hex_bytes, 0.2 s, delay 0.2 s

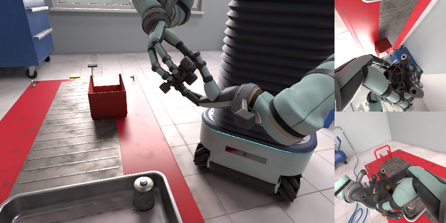R 37 111 413, 72 59 -38, -56 17 -81, 58, tips 13 8 105, 17 77 108, 3 79 105. L 42 125 413, -68 -62 40, 33 -74 -58, 81, tips 13 11 103, 18 -89 104, 3 -90 106. Camera 633, 2 46 89, 100 -3 0

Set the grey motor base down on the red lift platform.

75580F6827EB78B81E780800800800800800800800800800800800800800800800000800800800800800800800800800
